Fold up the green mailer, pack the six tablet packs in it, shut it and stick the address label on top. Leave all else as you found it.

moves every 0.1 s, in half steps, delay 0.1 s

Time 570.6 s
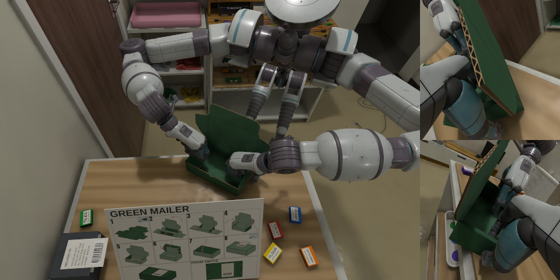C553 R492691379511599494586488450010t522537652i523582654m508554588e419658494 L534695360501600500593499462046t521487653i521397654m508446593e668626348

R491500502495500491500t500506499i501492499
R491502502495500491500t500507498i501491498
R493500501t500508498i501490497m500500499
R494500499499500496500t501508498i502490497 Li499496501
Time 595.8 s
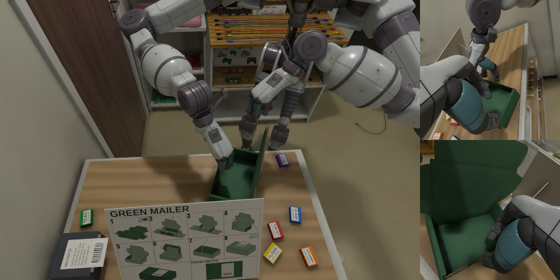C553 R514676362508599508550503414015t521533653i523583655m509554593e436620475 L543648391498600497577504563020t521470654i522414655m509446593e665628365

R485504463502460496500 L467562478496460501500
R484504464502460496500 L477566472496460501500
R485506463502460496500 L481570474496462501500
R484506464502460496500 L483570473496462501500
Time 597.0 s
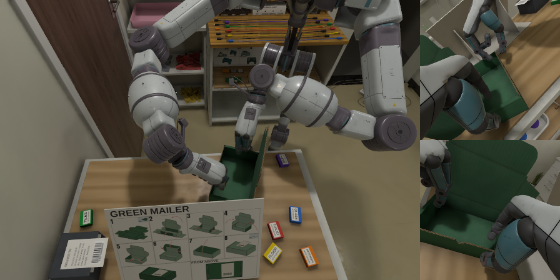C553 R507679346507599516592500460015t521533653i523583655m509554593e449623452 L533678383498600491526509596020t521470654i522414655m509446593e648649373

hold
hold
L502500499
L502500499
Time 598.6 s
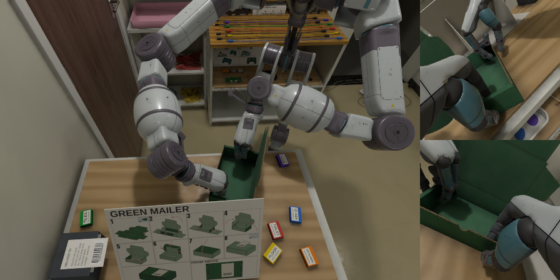C553 R508690345505599516597500474008t521537653i523578654m509554593e455627447 L533689382498600491525509596007t522461652i524422654m509446591e651653376

Rt500502500i500499500 Lt500498501i500501501
Rt501506499i501495499m500500498 Lt500496500i501504500
Rt500501500i500499500m499500500 Lt500494500i501505500
Rt500504499i500497499m500500499 Li501505500
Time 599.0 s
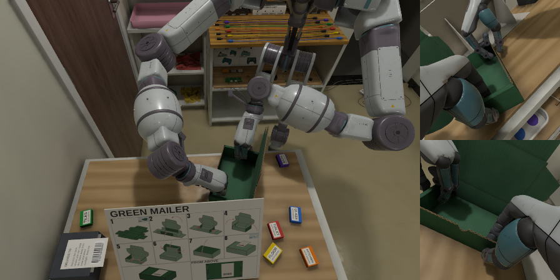C553 R508690345504599517597500474002t522542653i524574654m508554592e455627446 L533689382498600491525509596002t522458653i524425655m509446593e651653376

Rt499498501i499502501m500500501 Lt500495500i500504500
Rt500501500i500500501 Lt500501499i500505500
Rt501506498i501494498m500500497 Lt500498499i500501500
Rt500499500i500501500m500500501 Lt500492498i501506498m500500498
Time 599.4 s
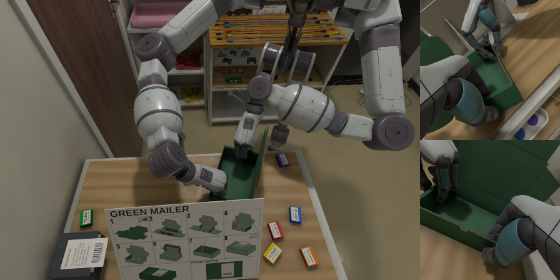C553 R508690345504599517597500474000t522544652i524574654m508554592e455627446 L533689382498600491525509596000t522457653i524428655m509446593e651653376

Ri499502501m500500501 Lt501485496i502511496m500501496
Rt499495501 Lt502482494i503515494
L500496500m500500496
R497500503500502500500 L501492502500502500500t501484495i502515495m500500496
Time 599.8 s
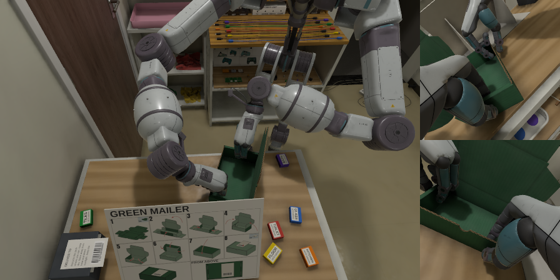C553 R508690345504599517597500474004t521541653i524576655m509554593e455627446 L533689382498600491525509596000t522453653i525429655m509447589e651653376

R488500517500514500500 L505494506500514500500t501485495i502516494m500500496
R481500534500524500500 L512498508500524500500m500500496
R477500542500532500500e451496569 L518498509500532500500
R481500539500532500500 L518496503501532502500m500500496
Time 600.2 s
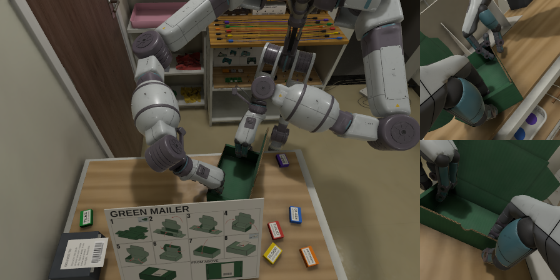C553 R505690350506599516592500461004t521540653i524576655m509554593e449627455 L535689383497600491538509592000t521453653i524429655m509446584e657650375

R484500534500532500500 L519498495501534502500
R486502530499532498500 L521502488501532502500m500499497e566462492
R486500527499534498500 L521500485501534502500e566458492
R489500527499534498500 L520500483501532502500e565458493
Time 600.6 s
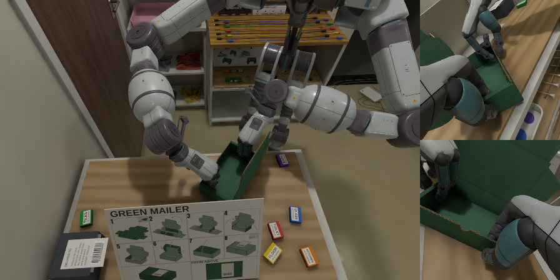C553 R502690356510599514581500441004t521540653i524576655m509554593e441626468 L539688382495600492558509581000t522453653i524429655m509445580e669643373

R493500529502532499500 L520500483501532502500m500499498
R494498528500532500500 L520500481501532502500
R494500528500532500500 L519498476501534502500
R497502528499532498500 L518500475501534502500
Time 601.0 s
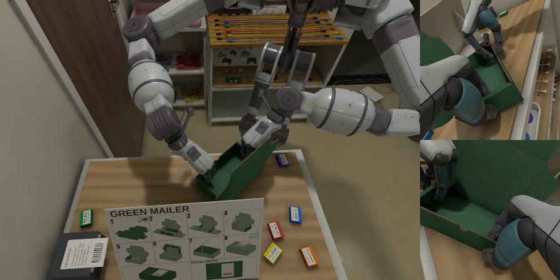C553 R501690361512599512566501424004t521540653i524576655m509554593e437625478 L543688378494600493575509566000t522453653i524429655m509444578e680635373

R499500527499532498500 L517500476503534500500
R499500527500532500500e482486544 L514502476503534500500
R502500527500532500500e483484540 L512498474501532502500
R504502527500532500500 L513500471501532502500
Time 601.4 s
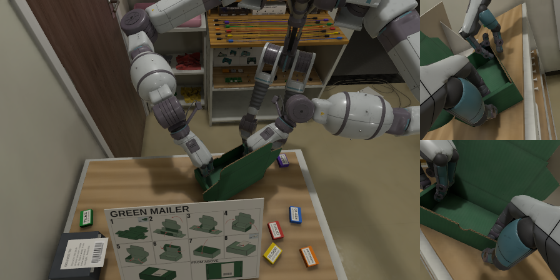C553 R500690367515599508547500412004t521540653i524576655m509554593e433623487 L546688373493600495588508547000t522453653i524429655m509444578e688627373

R508500525500532500500 L513498471501532502500e522452492
R508500525500532500500 L511500470503534500500
R510500525500532500500 L509500470503534500500
R512502524500532500500 L506500469501532502500
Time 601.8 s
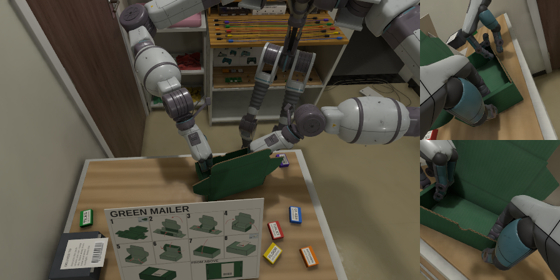C553 R502690372517598505526500403004t521540653i524576655m509554593e431623494 L548688368492600497596508526000t522453653i524429655m509444578e691618371

R513500523500532500500 L506500469500532500500
R515500521500532500500 L503500469500532500500
R515500521498532501500 L503500469503534500500
R517502520500532500500 L500500469503534500500e483466483
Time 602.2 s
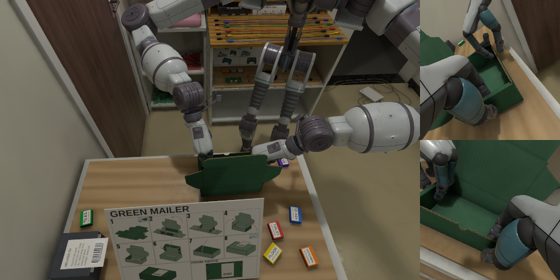C553 R505690376517598501504500400004t521540653i524576655m509554593e432626498 L548689362492600499600508504000t522453653i524429655m509444578e690611368

R518500519500532500500 L499498467502532499500e479474484
R518500516501532502500 L497498468502532499500e476488486
R520500515501532502500 L496500470502532499500e475502489
R521500513501532502500 L493500469501534502500e471510490
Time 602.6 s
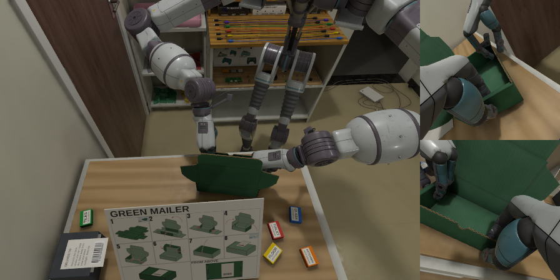C553 R508690379517598497481500402004t521540653i524576655m509554593e434631499 L548688356492600501598508482000t522453653i524429655m509444578e686608366

R524500514500532500500 L493500469501534502500
R522500511500530503500 L491500471500530500500
R516502507500520503500 L494504484500520500500
Rt500499500i500501499 L496506493t501489497i502512496
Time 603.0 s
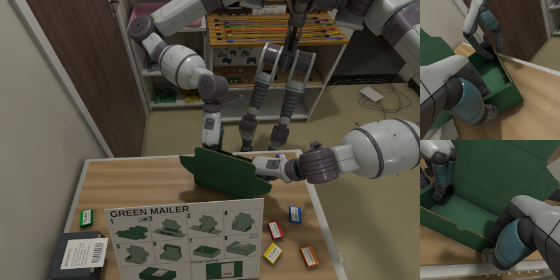C553 R512690381516598493462500407004t521540653i524576655m509554593e437636497 L547688350492600503593509463000t521453653i524429655m509444578e680611364

Rt500495500i499505499 L500506500t501496499i501504499
Rt500492501i499508500 Lt500501500i500499500
Rt500493500i499508500
hold
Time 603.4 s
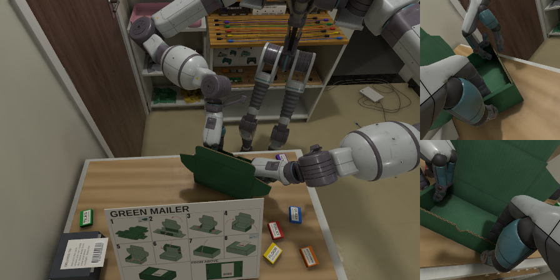C553 R512690381515599493462500408014t521534653i523583655m509554593e437637497 L547689350492600503592509462000t521455653i524427655m509444578e680612364

Rt500498500i500502500 Lt500501500i500499500
Lt500503500i499497500
Lt500508500i499493500m500501503
Lt500511500i498490500m500501505
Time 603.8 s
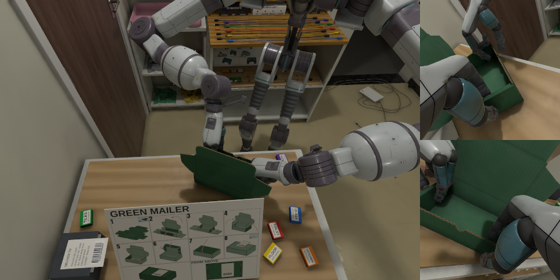C553 R512690381515599493462500407018t521531653i523584655m509554593e437637497 L547689350492600503592509462004t521458653i524424655m509445579e680612364

Lt500511500i499490500m500503507
Li499495500m500500508
Li500498500
Lm500500504
